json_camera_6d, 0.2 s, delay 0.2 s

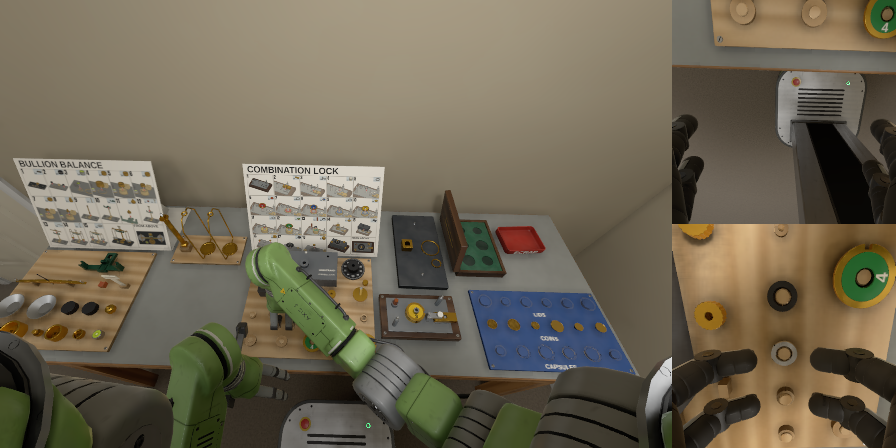R -131 236 759, 1 61 79, -3 79 -61, 35, tips 19 -25 131, 18 26 131, -18 25 131, -18 -26 131. L -183 343 589, 0 61 79, 100 2 -1, 126, tips 18 74 147, 18 -74 147, -18 -74 147, -18 74 147. Base. Camera 797, 0 -61 -79
{"right": {"position": [-0.131, 0.236, 0.759], "rotation": [0.999, 0.017, -0.027, -0.030, 0.791, -0.611], "gripper": 0.035, "thumb": [0.019, -0.025, 0.131], "index": [0.018, 0.026, 0.131], "middle": [-0.018, 0.025, 0.131], "ring": [-0.018, -0.026, 0.131]}, "left": {"position": [-0.183, 0.343, 0.589], "rotation": [0.025, -0.792, 0.610, 1.000, 0.021, -0.014], "gripper": 0.126, "thumb": [0.018, 0.074, 0.147], "index": [0.018, -0.074, 0.147], "middle": [-0.018, -0.074, 0.147], "ring": [-0.018, 0.074, 0.147]}, "base": [0.000, 0.000, 0.000]}

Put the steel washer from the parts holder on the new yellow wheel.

{"right": {"position": [-0.149, 0.237, 0.762], "rotation": [1.000, 0.025, -0.017, -0.030, 0.793, -0.608], "gripper": 0.034, "thumb": [0.019, -0.025, 0.131], "index": [0.018, 0.025, 0.131], "middle": [-0.018, 0.025, 0.131], "ring": [-0.018, -0.025, 0.131]}, "left": {"position": [-0.183, 0.343, 0.589], "rotation": [0.025, -0.792, 0.611, 1.000, 0.020, -0.014], "gripper": 0.126, "thumb": [0.018, 0.074, 0.147], "index": [0.018, -0.074, 0.147], "middle": [-0.018, -0.074, 0.147], "ring": [-0.018, 0.074, 0.147]}, "base": [0.000, 0.000, 0.000]}
